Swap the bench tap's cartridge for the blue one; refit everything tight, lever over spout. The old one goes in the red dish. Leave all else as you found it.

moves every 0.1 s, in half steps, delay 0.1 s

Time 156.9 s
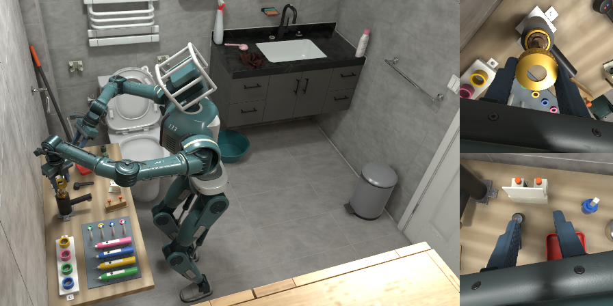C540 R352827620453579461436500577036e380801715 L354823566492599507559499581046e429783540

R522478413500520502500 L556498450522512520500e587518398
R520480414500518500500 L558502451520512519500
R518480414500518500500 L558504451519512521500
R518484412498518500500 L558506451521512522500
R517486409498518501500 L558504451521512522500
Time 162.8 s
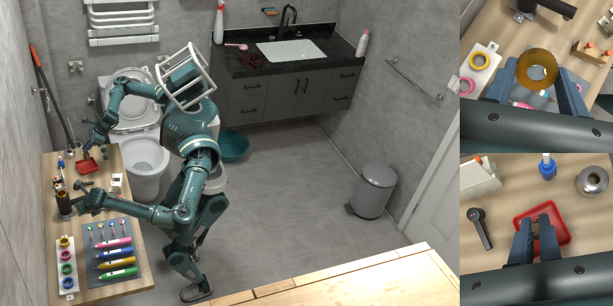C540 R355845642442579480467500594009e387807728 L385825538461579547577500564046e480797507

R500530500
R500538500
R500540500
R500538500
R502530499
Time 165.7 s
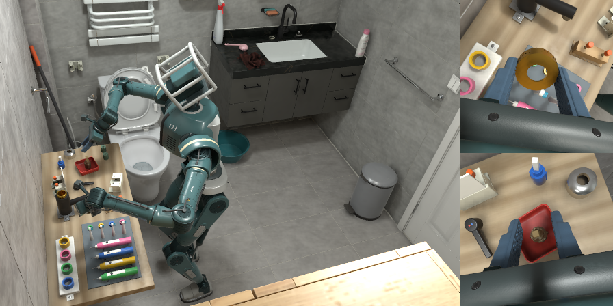C540 R348841643440579488480500598036e385806725 L385825538461579547577500564046e480797507

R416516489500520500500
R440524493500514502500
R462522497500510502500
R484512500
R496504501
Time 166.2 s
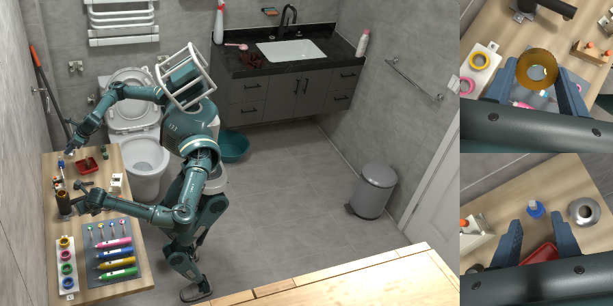C540 R334846642439579495492500600036e382808718 L385825538461579547577500564046e480797507

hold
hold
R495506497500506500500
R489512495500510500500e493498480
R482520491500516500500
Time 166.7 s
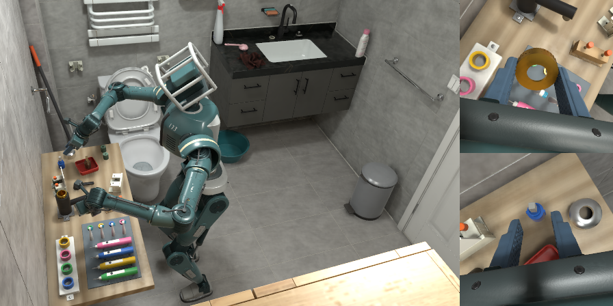C540 R333847642439579498496500600036e382808716 L385825538461579547577500564046e480797507

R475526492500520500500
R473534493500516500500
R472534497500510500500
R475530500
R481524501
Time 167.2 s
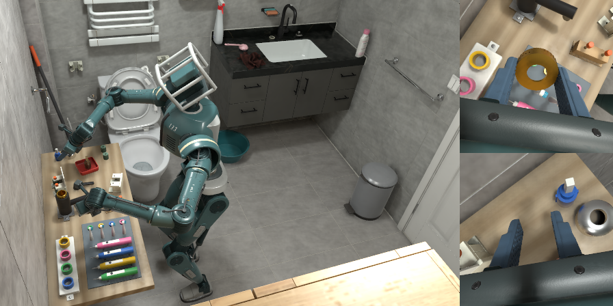C540 R326855640439579505508500600036e381812709 L385825538461579547577500564046e480797507

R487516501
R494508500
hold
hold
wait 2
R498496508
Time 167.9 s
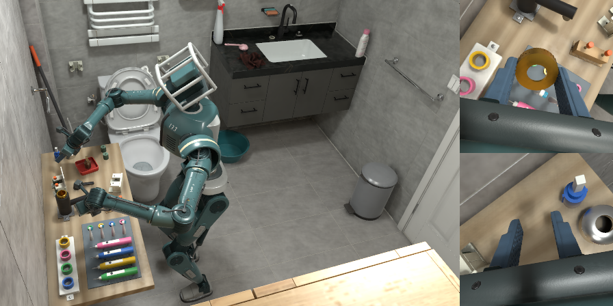C540 R324858640439579505508500600036e381813709 L385825538461579547577500564046e480797507

R496492517500498500500
R490486532
R487480544500496500500
R485480550500496500500
R484484548500496500500
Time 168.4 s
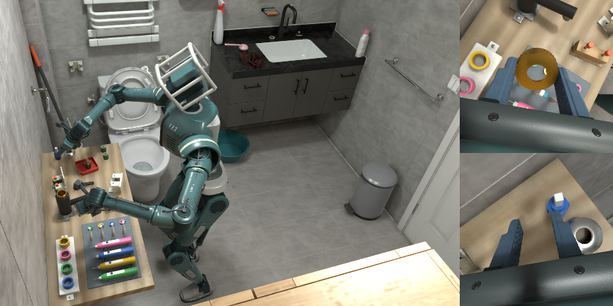C540 R321854650439579503506500600036e383810718 L385825538461579547577500564046e480797507

R481498536500496500500
R478512523
R477522511
R479524501
R488518499
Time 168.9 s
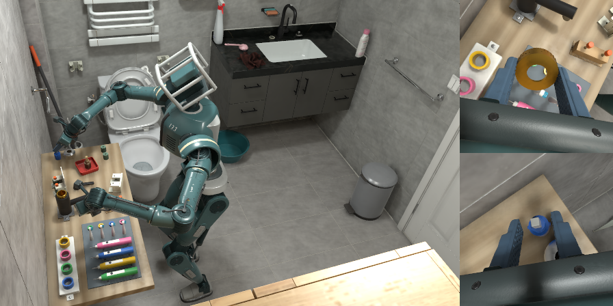C540 R315857655439579502504500600036e384811721 L385825538461579547577500564046e480797507

R494510500
hold
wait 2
R500500500500500500464
hold
hold
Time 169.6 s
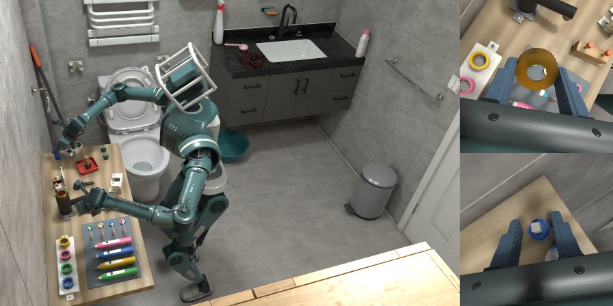C540 R315858655439579502504500600032e384811720 L385825538461579547577500564046e480797507

hold
hold
hold
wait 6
R500496500
R500492500
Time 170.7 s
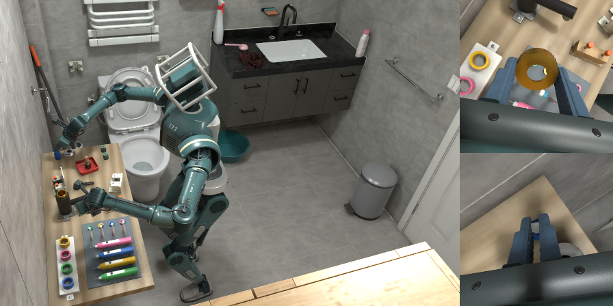C540 R315858655439579502504500600009e384811720 L385825538461579547577500564046e480797507

R500482500
R500472500
R501456496500498500500
R506440491500496500500
R515428481500494500500e492464498
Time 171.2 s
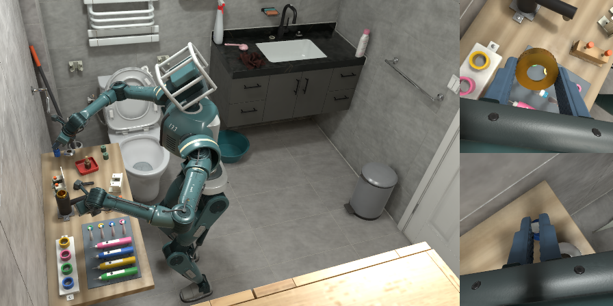C540 R315850655439579502503500600009e383808721 L385825538461579547577500564046e480797507

R525422465500492500500
R534426449500490500500
R541436436500490500500
R547448429500490500500
R552458426500490500500
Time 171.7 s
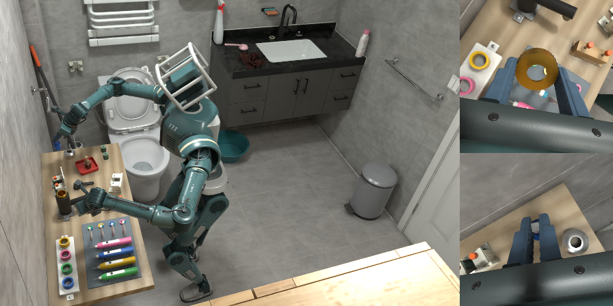C540 R323831642439579496495500600009e380800713 L385825538461579547577500564046e480797507

R553466422500490500500
R553472419500490500500
R553476419500490500500
R554480417500490500500
R552484416500488500500
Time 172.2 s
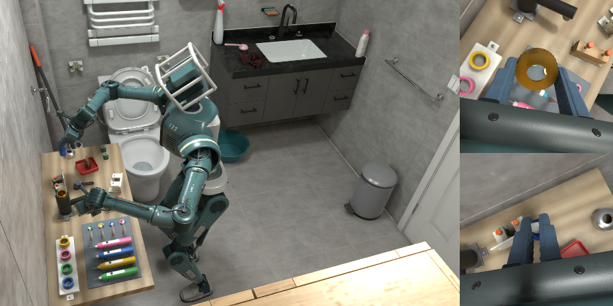C540 R338823620439579491485500599009e376797696 L385825538461579547577500564046e480797507

R553490414500488500500
R553494414498490500500
R551494414498490500500
R549498411500490500500
R545502412500490500500
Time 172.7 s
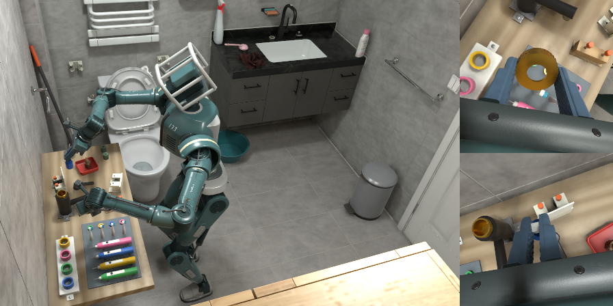C540 R352820597441579485475500597009e378795675 L385825538461579547577500564046e480797507

R538506413500490500500
R526512420500490500500
R512514435500492500500
R501514455498494500500
R498508475
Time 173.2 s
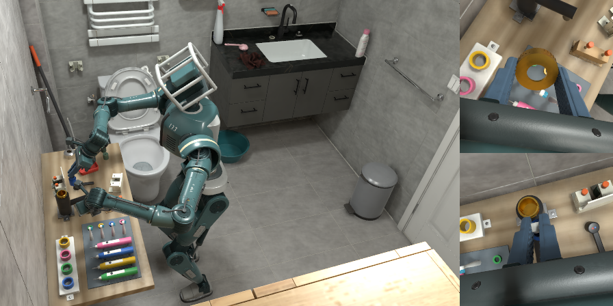C540 R359823576443579480467500595009e383794659 L385825538461579547577500564046e480797507

hold
R500500500
hold
hold
R492500498
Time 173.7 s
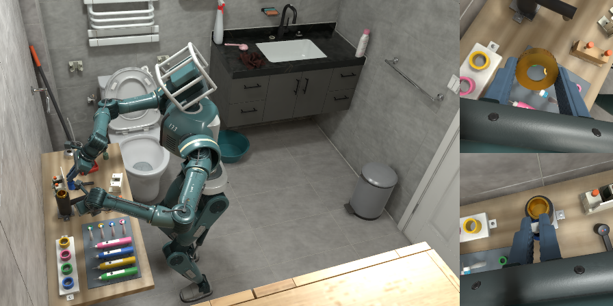C540 R359824574443579479467500594009e384795659 L385825538461579547577500564046e480797507

R485502494
R472504489
R462506488
R464508489
R470512488
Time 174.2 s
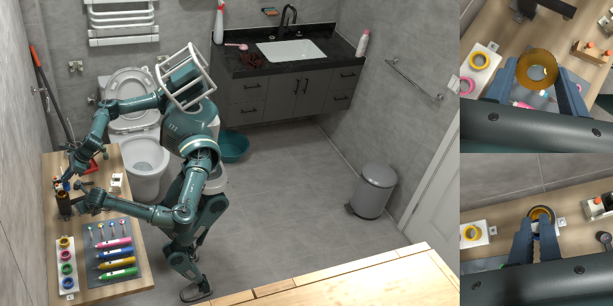C540 R352825572443580480467500594009e385795657 L385825538461579547577500564046e480797507

R481516493
R492520498
R498520500
R500518500
R500516502502500500500
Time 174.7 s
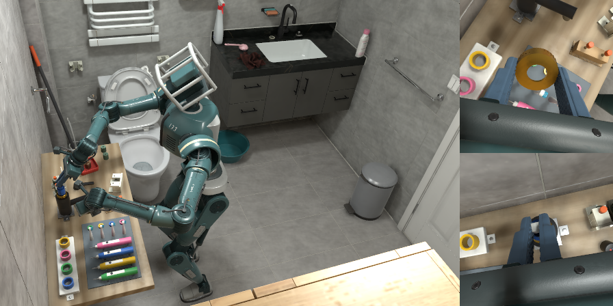C540 R349829570443579479466501594009e385797656 L385825538461579547577500564046e480797507

R500512502
hold
hold
hold
R500510502
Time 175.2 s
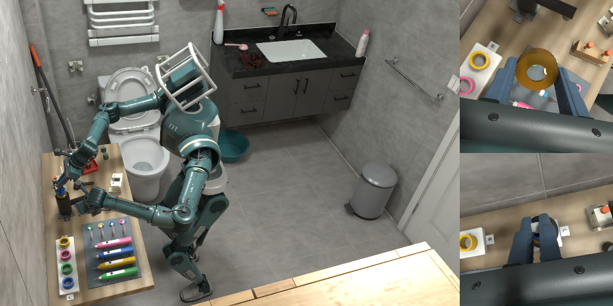C540 R349831570442579479466500594009e385797656 L385825538461579547577500564046e480797507

R500516502
R500522502
R500528502
R500536502
R500536502
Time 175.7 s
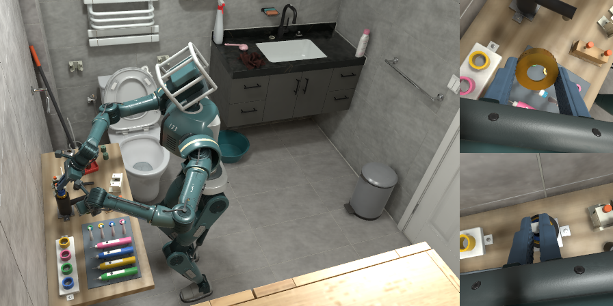C540 R349834570442578479466500594009e385799656 L385825538461579547577500564046e480797507

R500530502
R500524502
hold
hold
R500512502
R500504502503500497527
